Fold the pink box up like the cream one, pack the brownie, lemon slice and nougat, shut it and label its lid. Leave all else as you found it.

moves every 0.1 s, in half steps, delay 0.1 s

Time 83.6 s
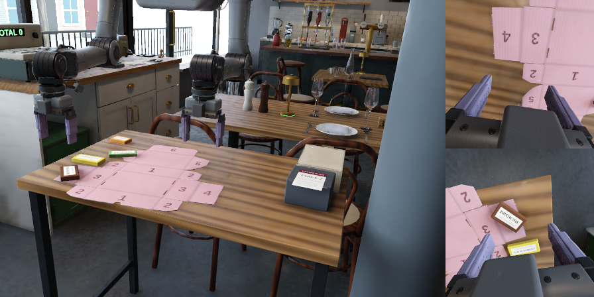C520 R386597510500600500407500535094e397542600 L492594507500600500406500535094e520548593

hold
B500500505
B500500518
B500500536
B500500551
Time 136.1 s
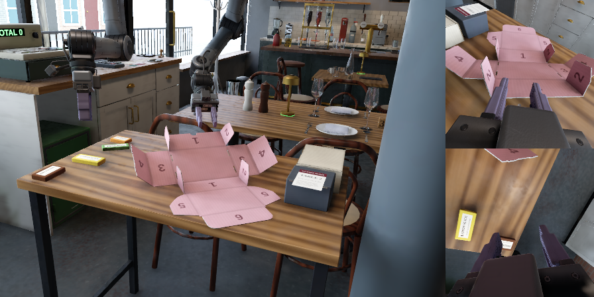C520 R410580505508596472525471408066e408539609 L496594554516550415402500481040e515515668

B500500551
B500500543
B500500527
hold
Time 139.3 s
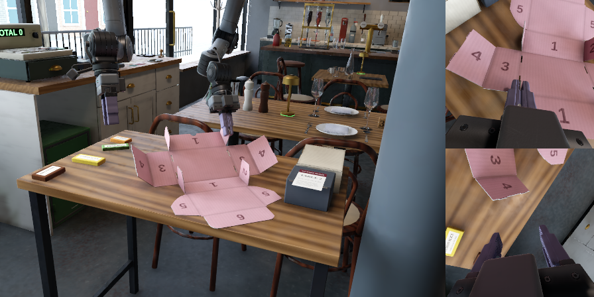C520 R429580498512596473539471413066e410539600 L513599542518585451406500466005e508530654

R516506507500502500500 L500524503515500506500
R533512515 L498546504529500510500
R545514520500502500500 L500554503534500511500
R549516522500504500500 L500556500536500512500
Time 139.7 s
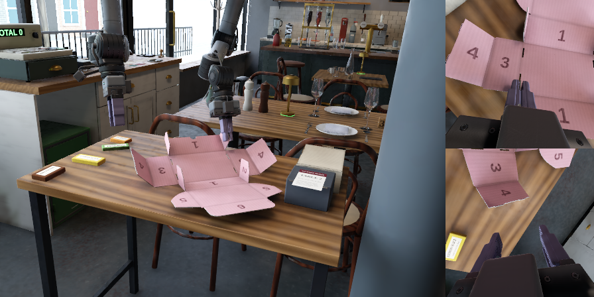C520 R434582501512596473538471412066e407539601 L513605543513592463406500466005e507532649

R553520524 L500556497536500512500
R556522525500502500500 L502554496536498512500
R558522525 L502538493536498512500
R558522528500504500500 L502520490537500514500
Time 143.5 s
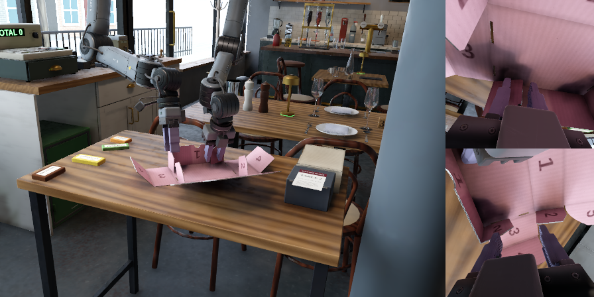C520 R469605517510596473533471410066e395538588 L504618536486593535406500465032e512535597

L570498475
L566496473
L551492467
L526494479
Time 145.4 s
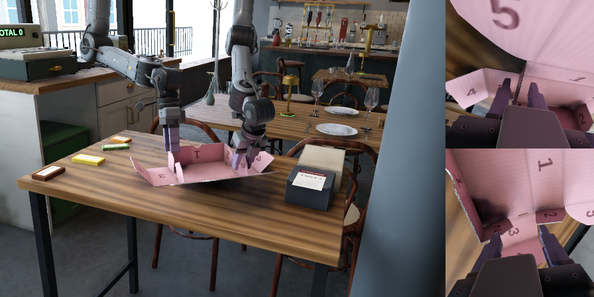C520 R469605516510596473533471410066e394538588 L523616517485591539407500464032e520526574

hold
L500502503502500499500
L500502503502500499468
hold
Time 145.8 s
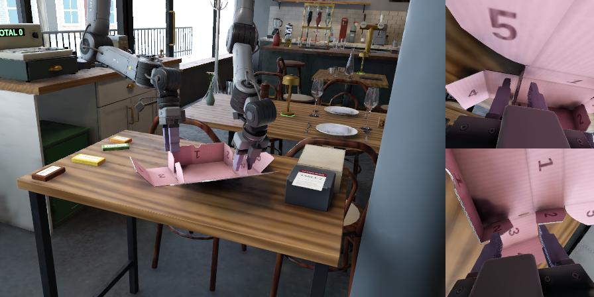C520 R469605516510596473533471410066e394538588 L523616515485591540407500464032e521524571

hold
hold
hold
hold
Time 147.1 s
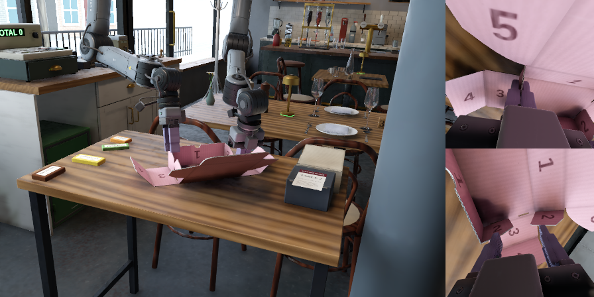C520 R469605516510596473533471410066e395538588 L522615517494599515406500465005e516535594

L495510517467500488500
L495510517467500488500e477512580
L495512517469498487500
L495512517469498487500
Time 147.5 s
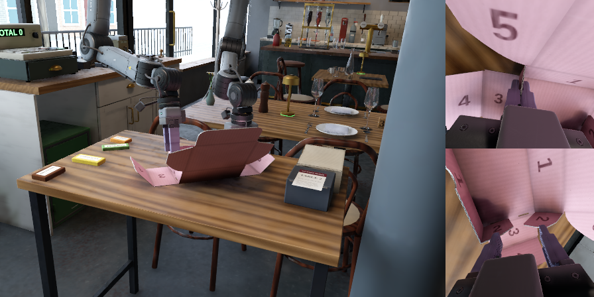C520 R469605516510596473533471410066e395538588 L521615520504599489406500465005e511538612

L498514517470500488500e484500569
L498514517470500488500e498498568
L498516517470500488500e500496561
L498516517471500490500
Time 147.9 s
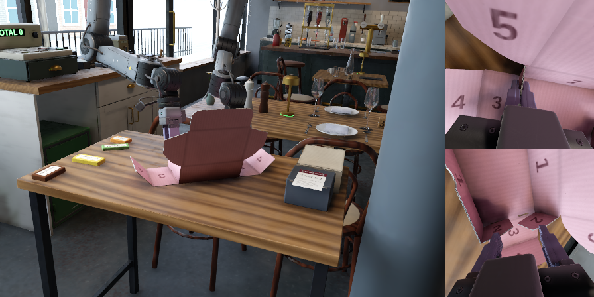C520 R469605516510596473533471410066e395538588 L521616522513593467406500465005e509537624

L497518515471498490500
L497518515471498490500
L498520517473500489500
R498508504501500502500 L497518515475500492500
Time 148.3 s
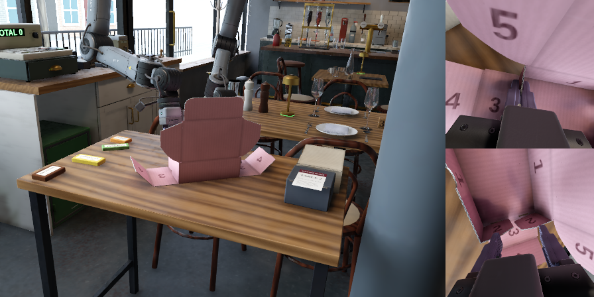C520 R470605516510596473533471410066e395538588 L520617524522578441406500465005e508535637

R498512504509498505500 L498516514486500496500
R499516506519496508500
R498518507523498510500
R499518508523500510500
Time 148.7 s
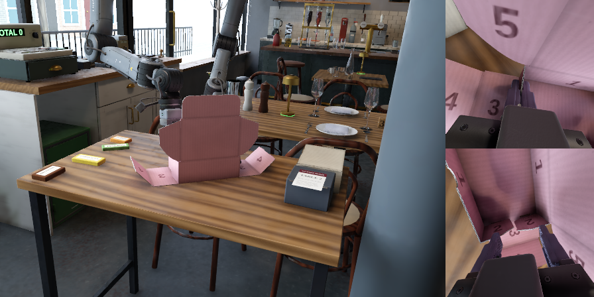C520 R470606516508598480535479409066e400538588 L520617524524572435406500465005e509535639

R499520508525500508500
R502520512523500507497 L497516515502498499519
R506516513515500506500 L498512514507498502500
R510512515 L497502515512500506500
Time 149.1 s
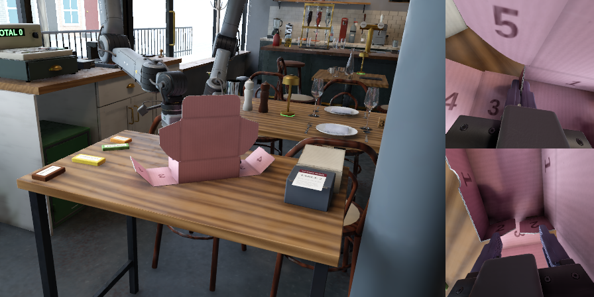C520 R471608516500600499536499407066e413537584 L520617524525572435407500464005e508535638

R508512514 L493474529511500504500
L490448539506500501494
L495444548510500502500
L511448545518500506485
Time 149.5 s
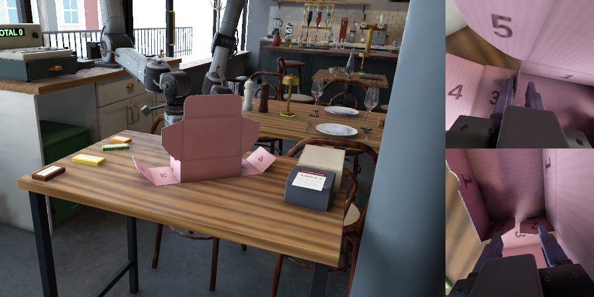C520 R472608517500600499536499407063e413537584 L518612529523577440407500464024e507534644

L527460537526500510500
L539470533533500512491
L548476528534500514500
L555484527534500514500
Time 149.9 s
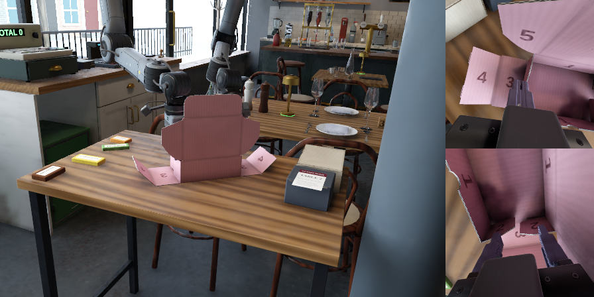C520 R472608517500600499536499407063e413537584 L523603538517588455407500465000e508532648

L573498531532500511500
L592514528526500510500
L597524528525500508500
L587530525522500508500
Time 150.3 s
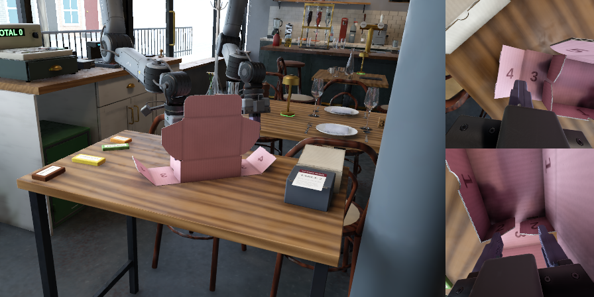C520 R472608517500600499536499407063e413537584 L539602544509597476406500465000e511535642

L558540515514500504500
L522548508
L504532505
L503512503
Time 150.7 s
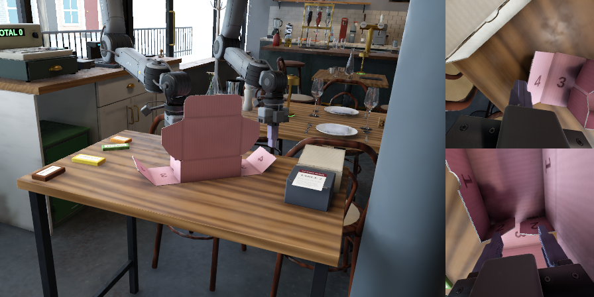C520 R472608517500600499536499407063e413537584 L551611548504599487406500465000e510536634

hold
hold
L504542499
L505578496500502500500
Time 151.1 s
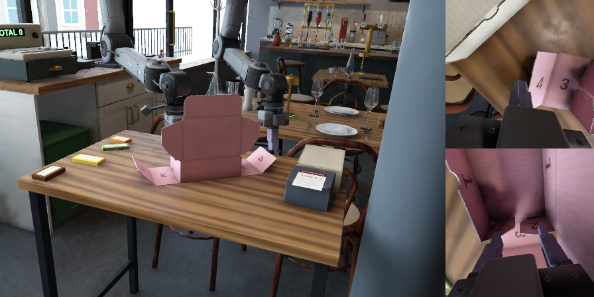C520 R472608517500600499536499407063e413537584 L552613548505599487406500465000e510537632

L485548491
L467496488500502500500
L460476489
L461484490
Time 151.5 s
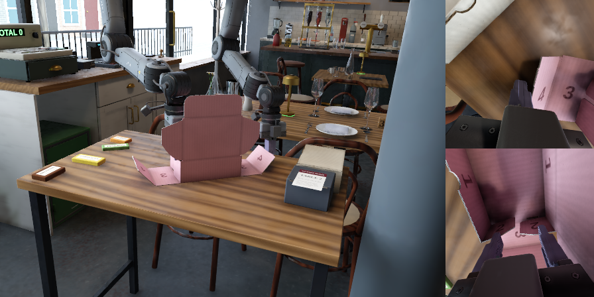C520 R472608517500600499536499407063e413537584 L549620546505599487406500466000e509537630

L467508491e492500493
L475530492
L478534492
L483528495
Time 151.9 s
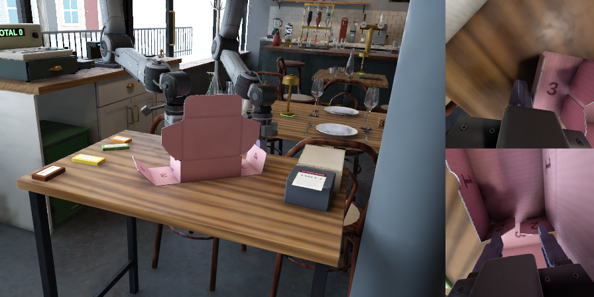C520 R472608517500600499536499407063e413537584 L542621543505599487406500466000e508537629

L486516496
L489504499e508502504
L489494499e513502510
L492486499e510500512
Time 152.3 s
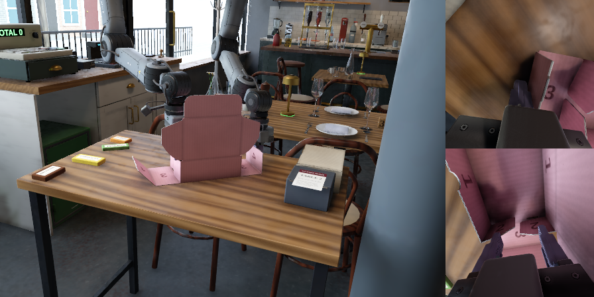C520 R472608517500600499535499407063e413537584 L539625542505599487406500466000e510537628

L493474498
L490466498
L485464497
L479466494
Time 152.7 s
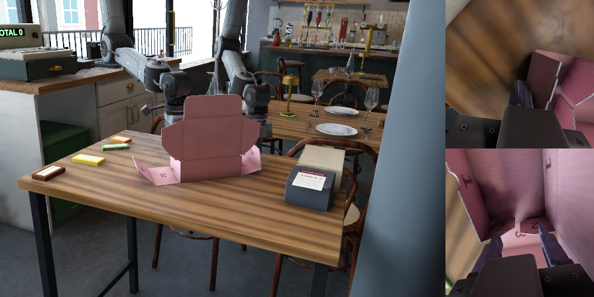C520 R472608517500600500536500407065e413537584 L537619541505599487406500466000e512537631

L474470493
L468476489498500501500
L463482489494500499500
L462488487489500499500
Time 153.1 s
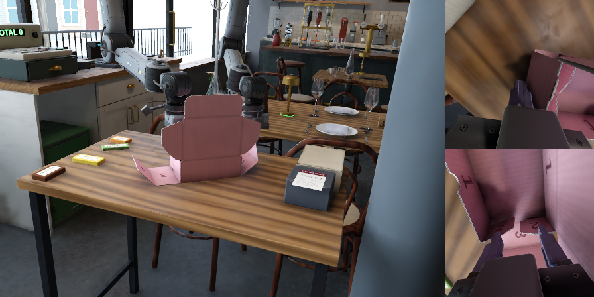C520 R472608517500600500536500407063e413537584 L533612540506599487406501466000e515537633

L470498491
L486500498497500500500
L498500501
hold
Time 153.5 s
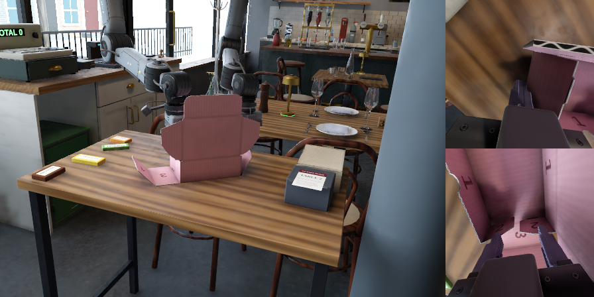C520 R472608517500600499536499407063e413537584 L528611538507598482406500466000e514537633

L496500501498500501500
L482496497493500498500
L471492493486500496500
L478494495e525500518
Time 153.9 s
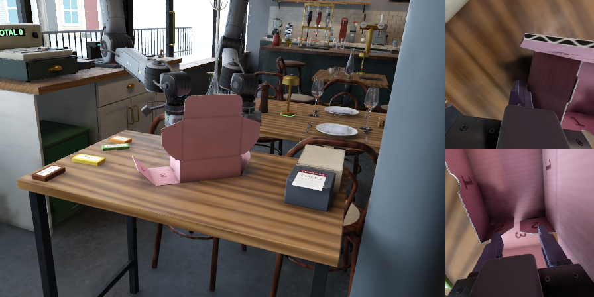C520 R472608517500600499536499407063e413537584 L526610537508597478406500466000e513537635

L490498500e560504514
Le570504508
L498500501500500500500e565500504
Le561498502
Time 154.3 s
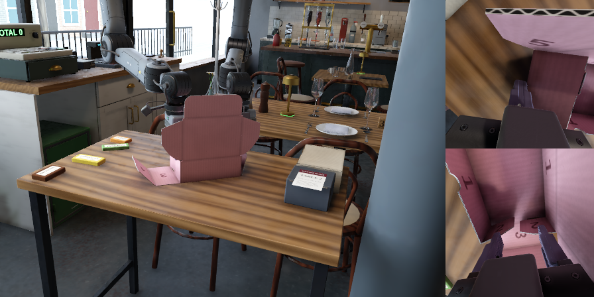C520 R472608517500600499536499407063e413537584 L524610537509597476406500466000e523537637

Le558496499
Le556496496
Le553494493
L503494503495502507540e535492508
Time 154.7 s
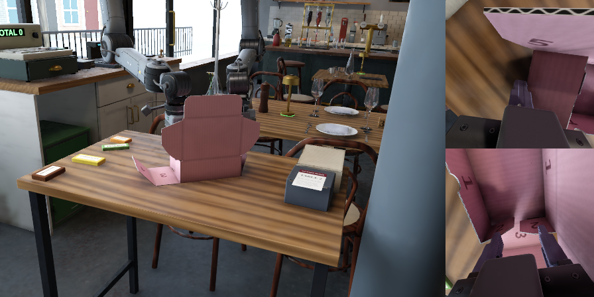C520 R472608517500600499536499407063e413537584 L524610537509597476406500466000e537537637

L507478502484506515540
L513470503476508524540
L515476503476510527540e429494549
L518486503479512528540e448498521
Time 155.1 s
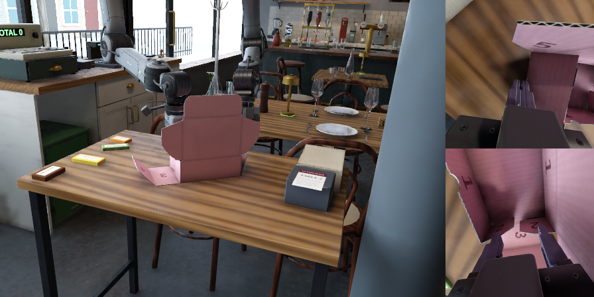C520 R472608517500600499536499407063e414537584 L526605537496593464406484471017e532534646

L515498503481514531531e473504496
L506508501485516533500
L493510495488516533500
L481508489489514532500
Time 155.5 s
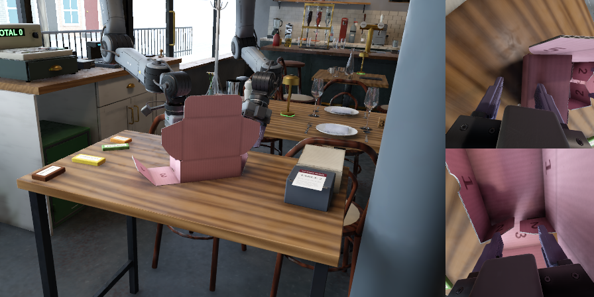C520 R472608517500600500536499407063e413537584 L529605537471584453410460484056e530536642

L473508489490512529500
L468506489
L467502491502498493500
L464500490507490477497
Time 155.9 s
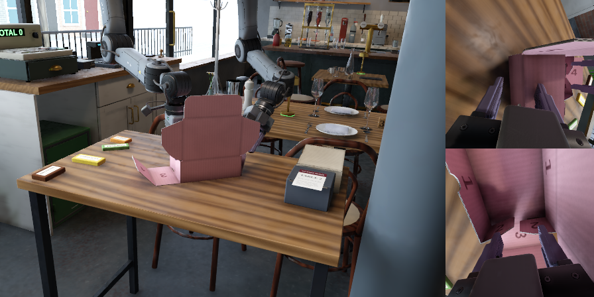C520 R472608517500600499536499407063e413537584 L524606535455575451417445493056e532537638

L464502493512488470500
L468506495512486467494
L473514496512486467500
L481522502512486467495
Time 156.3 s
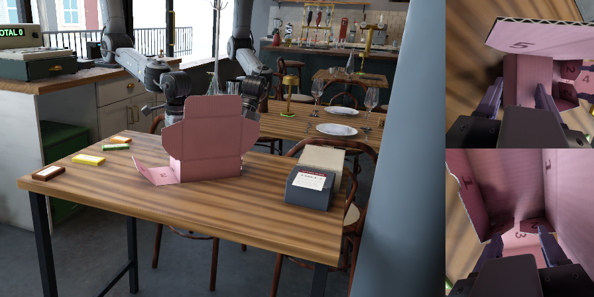C520 R472608517500600500536499407063e413537584 L517606532475585454408464482050e523536642

L492526506512486467500
L501530504509486467491
L509528492504486466500
R495512507501500502511 L516530485496488473490
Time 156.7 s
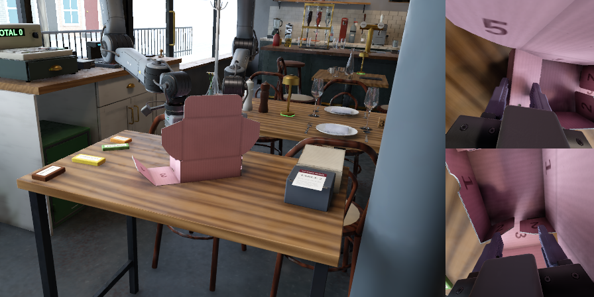C520 R472608517500600500536499407063e413537584 L514611532501592460405488470036e530537640

L525532483486494483490
L520536487481498489490
L519530492481500492489
L516520495485500494500
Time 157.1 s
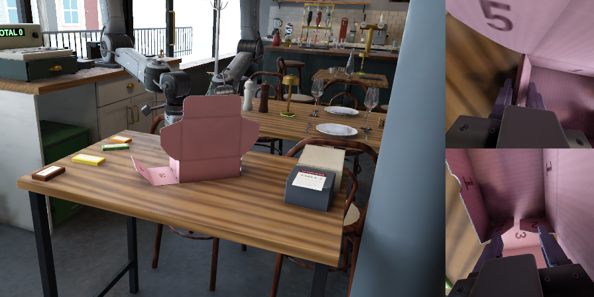C520 R472608517500600499535499406065e413537584 L518619528517586452406500466027e534538633

L510510500
hold
hold
L504502502500500500484
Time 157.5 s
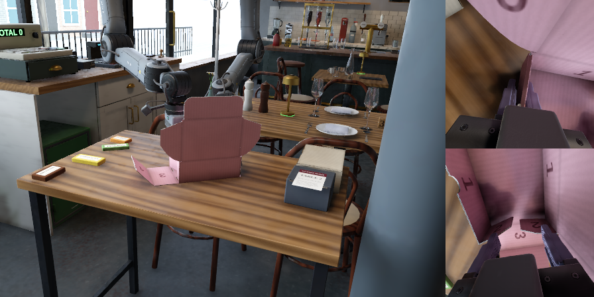C520 R472608517500600499535499406073e414537584 L520621527519583447406500466016e534538633

hold
hold
hold
hold
hold
